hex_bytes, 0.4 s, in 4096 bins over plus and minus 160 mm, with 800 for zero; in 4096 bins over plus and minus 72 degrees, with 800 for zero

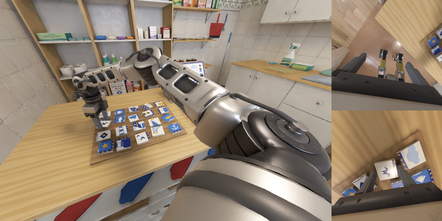R -308 362 411, 0 100 0, -3 0 100, 60. L -354 144 7, 0 100 0, 62 0 79, 110. Base. Head -52 36. Camera 390, 0 58 81, 100 0 0

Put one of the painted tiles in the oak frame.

801807826800800800969800800800800800800000800800800800800
